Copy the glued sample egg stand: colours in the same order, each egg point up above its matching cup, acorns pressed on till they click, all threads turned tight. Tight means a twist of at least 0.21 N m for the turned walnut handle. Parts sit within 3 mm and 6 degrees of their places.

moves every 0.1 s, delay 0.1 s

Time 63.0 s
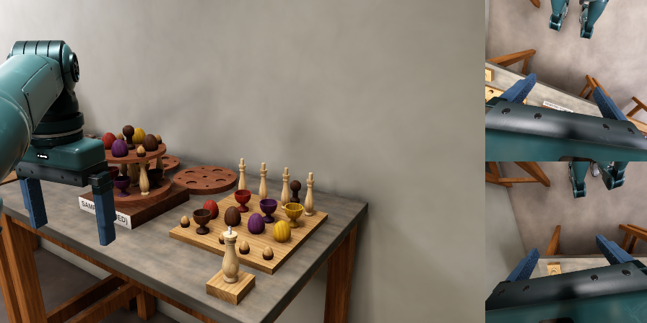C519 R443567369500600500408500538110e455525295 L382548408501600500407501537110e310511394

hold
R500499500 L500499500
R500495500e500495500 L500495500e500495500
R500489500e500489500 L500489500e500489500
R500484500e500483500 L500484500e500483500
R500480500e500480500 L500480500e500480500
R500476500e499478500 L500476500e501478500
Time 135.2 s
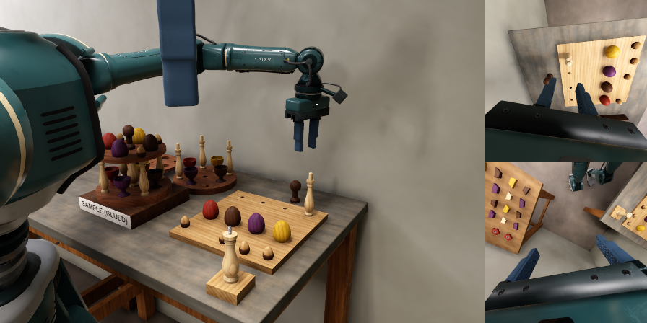C519 R490512327500600500487500599110e432470280 L542576486499600500421500438038e468519499

L507522492
L502518497
L500511500
hold
hold
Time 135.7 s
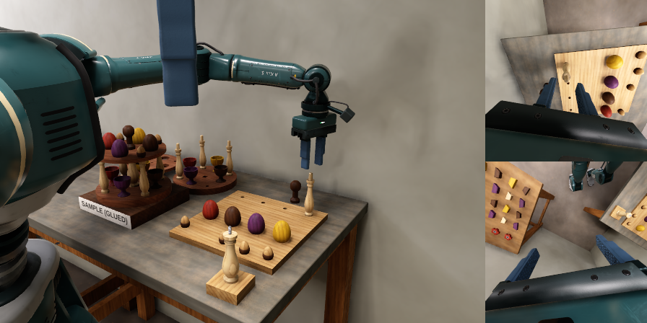C519 R489512327500600500487500599110e432470280 L544584484500600500421500438038e470523497

hold
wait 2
L500507500
L500514499
L500519499
L500521500
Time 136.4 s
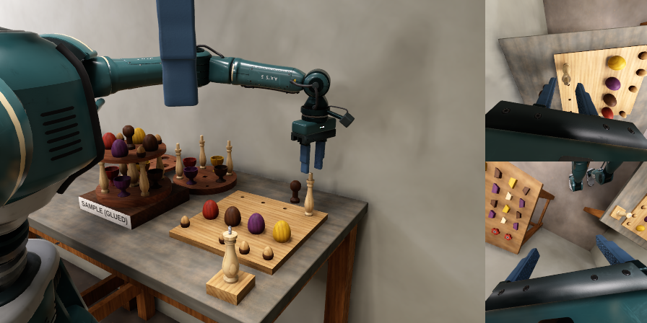C519 R489512327500600500487500599110e432470280 L544589484500600500421500438038e470525497

L500518500
L500514499
L500507499
hold
hold
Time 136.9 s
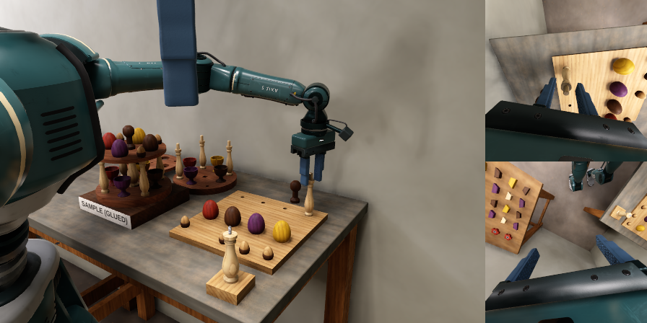C519 R489512327500600500487500599110e432470280 L544595484500600500421500438038e471528496

L500500500500500500471
hold
L500500500
hold
hold
hold
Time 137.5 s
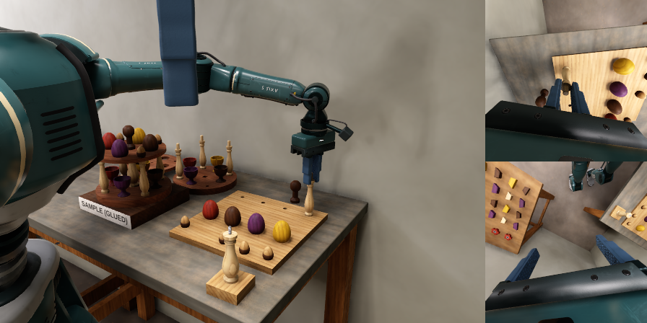C519 R489512327500600500487500599110e432470280 L544595484500600500421500438018e471528496

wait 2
L499489501
Re500500501 L495479503e495486507
L483475512
L469478522
L460481528
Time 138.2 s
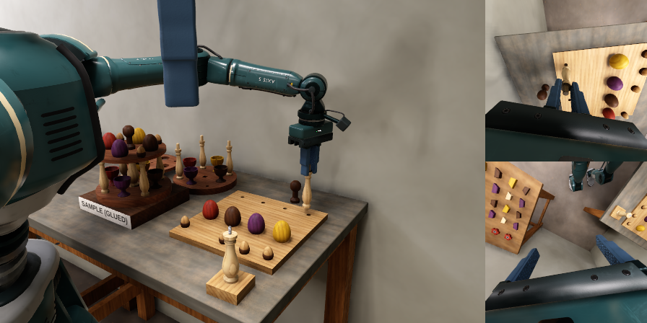C519 R490512327500600500487500599110e432470280 L539587487500600501421501438018e464522504

L457485530
L456488530
L455490531
L454491531
L455492531
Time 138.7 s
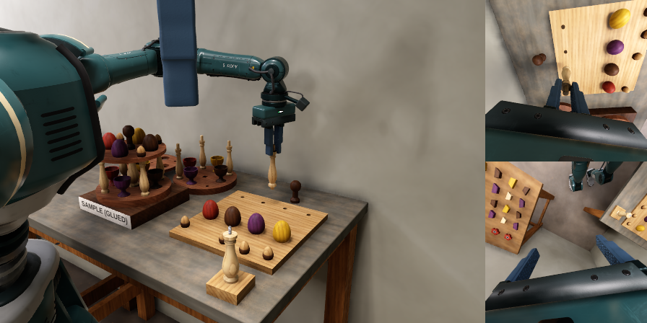C519 R489512327500600500487500599110e432470280 L515580503500600500421500438018e439520520

L455494531
L455495531
L454497531
L455500531
L455504531
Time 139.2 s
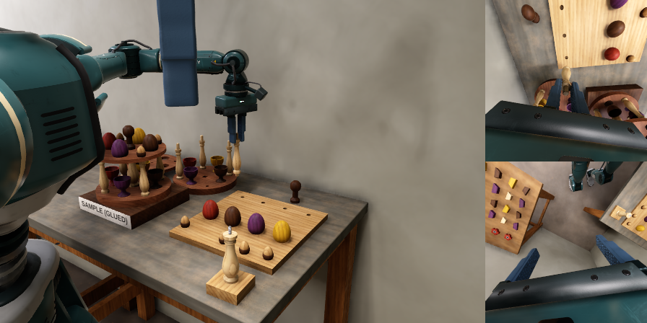C519 R489512327500600500487500599110e432470280 L491577520500600500421500439018e413524526

L458509529
L467517522
L478523515
L489524508
L496520503
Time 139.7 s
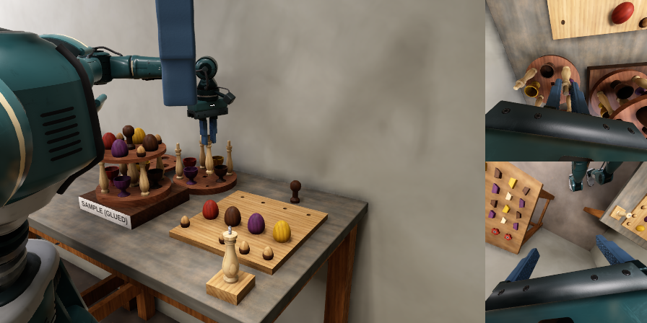C519 R489512327500600500487500599110e432470280 L473585531500600500421500438018e399527525

L500511500
hold
L500500500
hold
hold
L499504500
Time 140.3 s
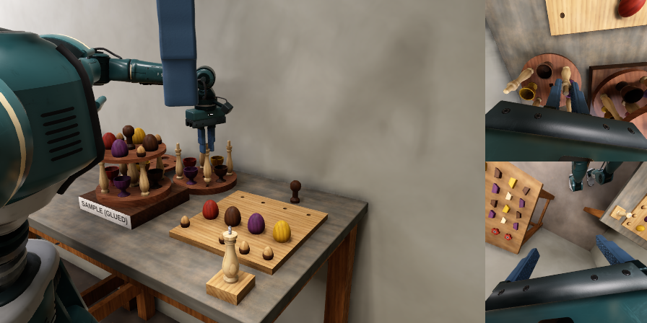C519 R489512327500600500487500599110e432470280 L473589532500600500421500439018e399527525

L498508500
L498509500
L499508500
hold
hold
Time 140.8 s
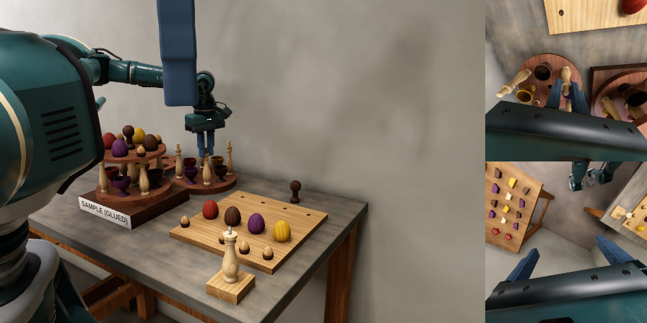C519 R489512327500600500487500599110e432470280 L472593532500600500421500438018e398527525

L500500500
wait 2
L500502500
L500504500500500500514
hold
L500501500
hold
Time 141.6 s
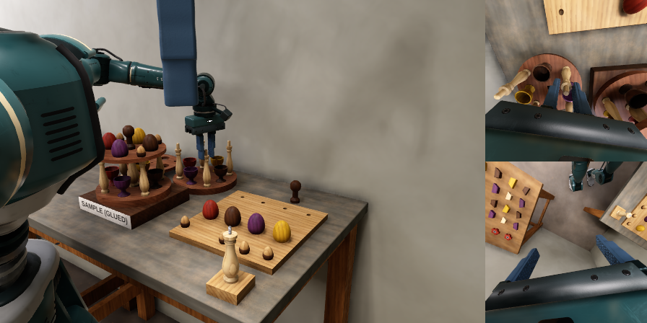C519 R489512327500600500487500599110e432470280 L472594532500600500421500438032e399527525

hold
hold
L500490500
L500478498
L502467491
L504462481
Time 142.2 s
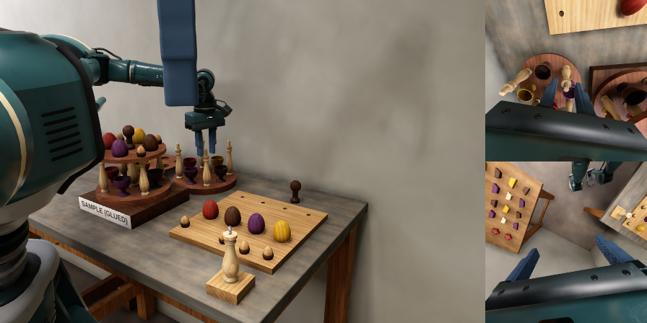C519 R489512328500600500487500599110e432470280 L473588531500600500421500438032e398526525

L506465469
L508471459500500500503
L509478453
L509484450500500500504
L509488449
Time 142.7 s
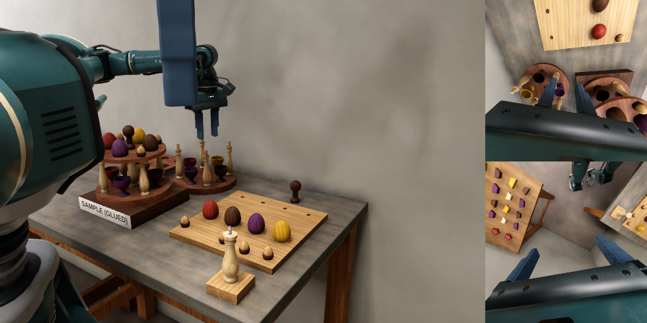C519 R489512327500600500487500599110e432470280 L476572511500600501421501439038e404525525

L510490448499500500503e528491500
Re500498499 L510492448e532488499
L510494447499500500503e535488497
L510496448e539488494
L510497447e541486492
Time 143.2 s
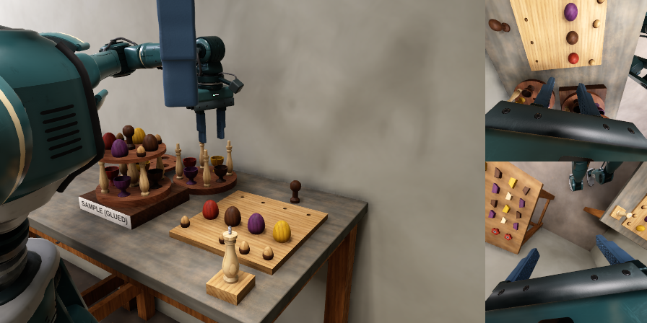C519 R489512327500600500487500599110e432470280 L482568483500600501421501438043e422519524

L510498447
L509499447
L509500447
L510501448499500500503
L510502448
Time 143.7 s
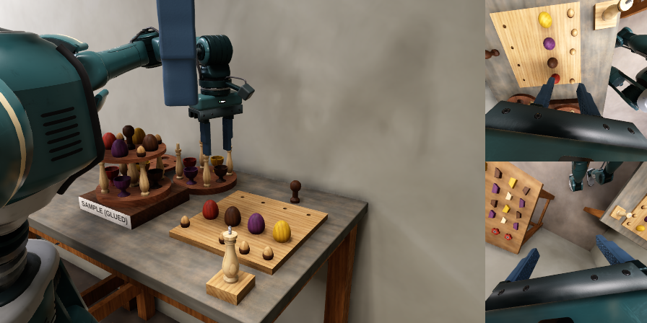C519 R489512327500600500487500599110e432470280 L487567455500600501421500438043e447513515

L510504448e544489467
L510506447
L510507448
L509511449
L509515453
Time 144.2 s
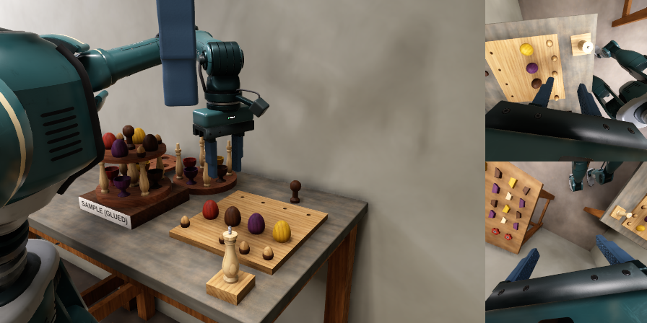C519 R489512327500600500487500599110e432470280 L492570426500600500421500438046e470510495

L507520463
L505523475
L502523488
L501519497
L500511500
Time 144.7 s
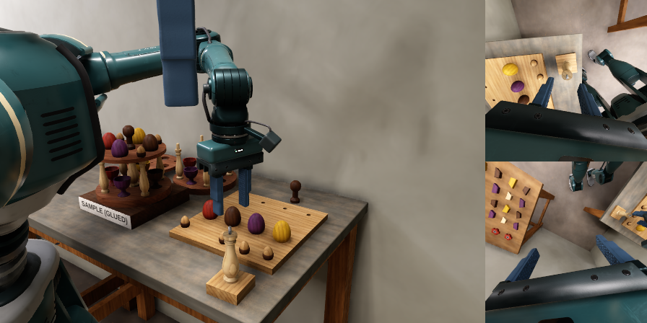C519 R489512327500600500487500599110e432470280 L495581412500600500421500438046e478515484

hold
hold
hold
hold
L499508501
L497516501
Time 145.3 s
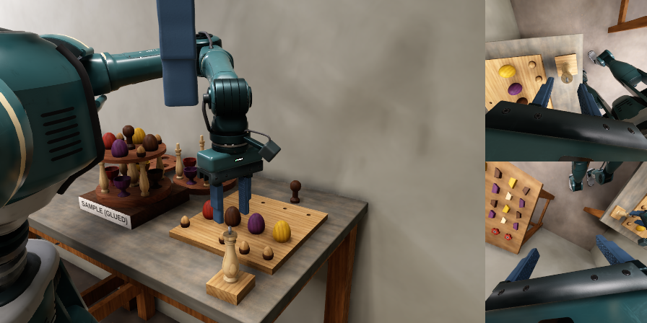C519 R489512327500600500487500599110e432470280 L495583412500600500421500438046e478516484

L496521500
L498522500e502508498
L499520500
L500515500
L500508500
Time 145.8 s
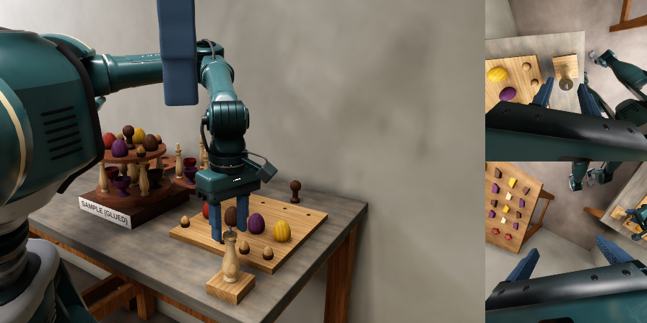C519 R489512327500600500487500599110e432470280 L494593412500600500421500438046e479521483

hold
hold
L500500500500500500469
hold
hold
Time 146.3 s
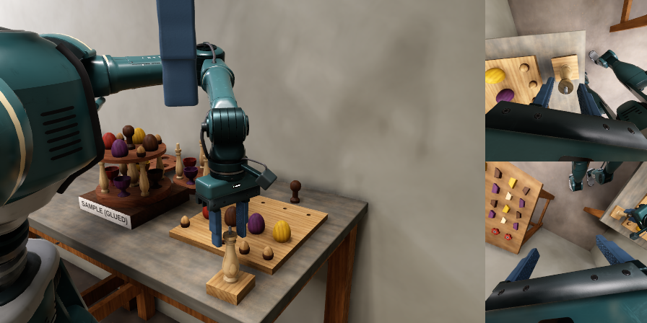C519 R489512327500600500487500599110e432470280 L494595412500600500421500438036e479521483

hold
hold
hold
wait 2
L501490502
L503479506
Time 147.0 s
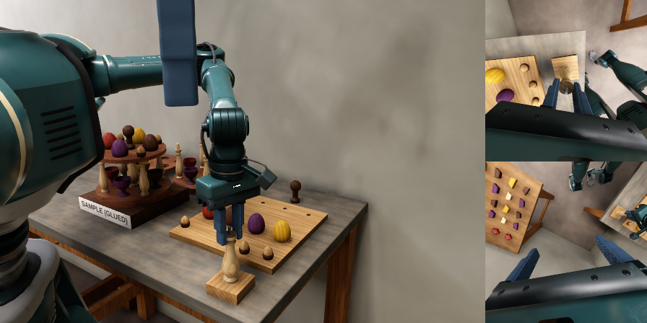C519 R489512327500600500487500599110e432470280 L494594412500600500421500438025e479521484

L510475519
L516476533
L519477544
L518479548500501500500
L516480549
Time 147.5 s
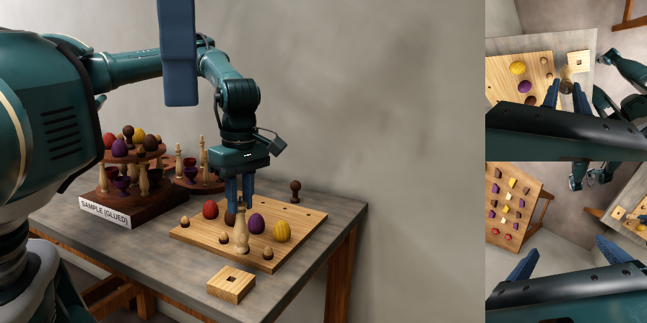C519 R489512328500600500487500599110e432470280 L501582428500600500421500438025e469515497

L513481550501501500500
L510482551
L509482552e472495523
L506483552e471495521
L503483552501501500500e471496519
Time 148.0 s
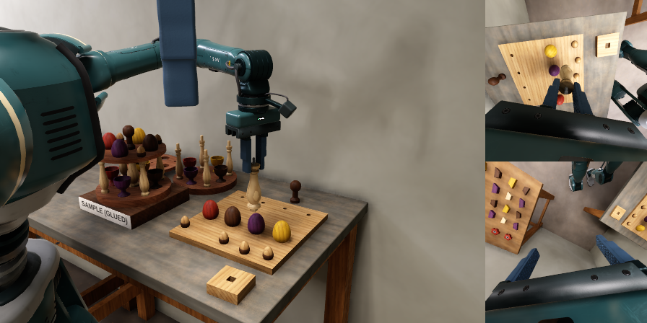C519 R489512327500600500487500599110e432470280 L507572455500600500420500439025e454513511

L500484553
L498484553500501500500
L496485553
L493486553
L490487553501501500500
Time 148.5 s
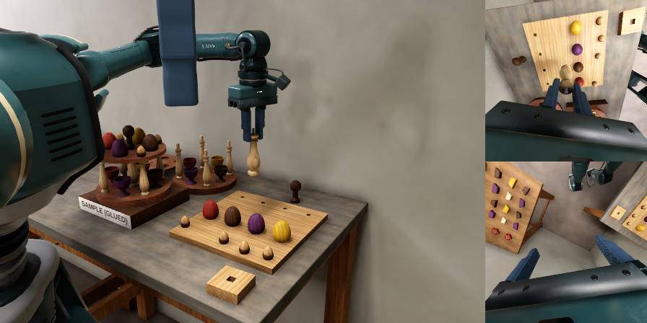C519 R489512327500600500487500599110e432470280 L506563484500600499419500441025e438514520

L488489552
L485491552
L482492552501501501500
L480494551
L478497550
